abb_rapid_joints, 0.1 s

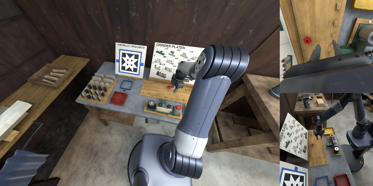R joints 0 42 82 0 56 68, 542 3 97, 0 0 -100, -93 -37 0, 41. Torso joints 467. Base. Camera 13 170 703, 57 13 -81, 22 -97 0
MoveAbsJ [-0.2,41.8,82.3,0.1,56.0,68.3], vmax, fine, tool0;
g_MoveTo 41.2;
Set_torso [467.0];
Set_base [0.0,0.0,0.0];

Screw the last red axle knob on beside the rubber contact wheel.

MoveAbsJ [-1.0,46.4,75.3,0.1,58.4,50.7], vmax, fine, tool0;
Set_base [0.1,0.0,0.0];
